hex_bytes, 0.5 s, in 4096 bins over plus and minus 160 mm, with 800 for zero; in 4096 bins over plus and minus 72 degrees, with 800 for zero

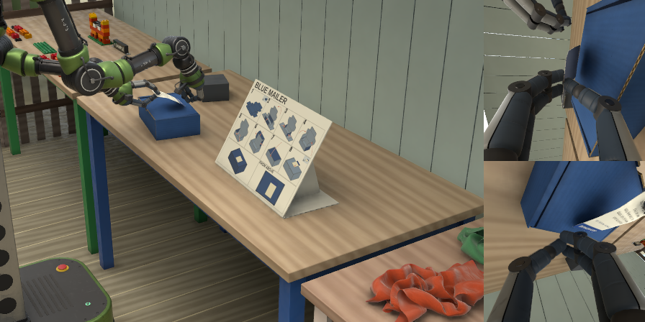R -176 863 2402, -10 82 56, -84 -37 40, 0, tips 0 -6 144, 12 3 146, -12 3 146. L -304 860 2437, 92 15 36, -14 99 -6, 0, tips 0 6 144, 12 -6 146, -12 -6 146. Base. Camera 995, 0 42 91, 100 0 0

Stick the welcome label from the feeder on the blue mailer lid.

6FF9B6A84800800800FFF8008008008008008008008008007FE936825680800803FFF800800800800800800800800800800800800
